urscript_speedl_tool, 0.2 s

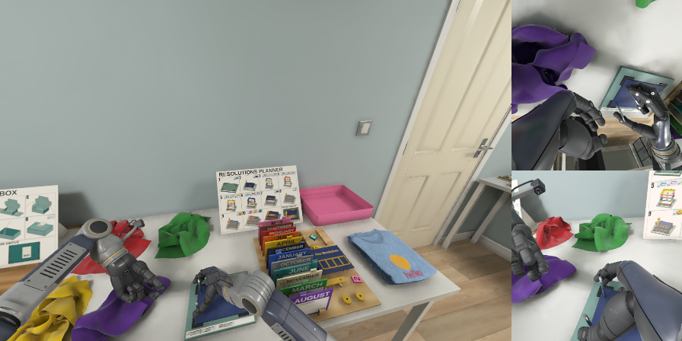R -177 561 318, -69 70 -19, -24 2 97, 78, tips 15 0 124, 24 93 125, 6 93 125, -10 40 66, -21 39 59. L -271 490 300, 92 7 -38, 8 -100 1, 11, tips 15 -34 124, 24 -60 125, 6 -60 126, -10 -41 66, -21 -39 59. Base. Head -12 24. Camera 615, 0 41 91, 100 0 0

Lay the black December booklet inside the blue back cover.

speedl(in_tool([0.010, 0.001, -0.144, 0.01, -0.08, 0.03]), a=5) # right
rq_move(42) # right
set_thumb([0.001, -0.011, 0.001]) # right
set_index([0.000, 0.012, 0.001]) # right
set_middle([-0.001, 0.009, 0.001]) # right
set_ring([0.000, 0.000, 0.000]) # right
set_little([0.000, 0.000, 0.000]) # right
speedl(in_tool([0.000, 0.000, 0.000, 0.00, 0.00, 0.00]), a=5) # left
rq_move(226) # left
set_thumb([0.000, 0.000, 0.000]) # left
set_index([0.000, 0.000, 0.000]) # left
set_middle([0.000, 0.000, 0.000]) # left
set_ring([0.000, 0.000, 0.000]) # left
set_little([0.000, 0.000, 0.000]) # left
set_base([0.000, 0.000, 0.00])
set_head([0.00, 0.00])
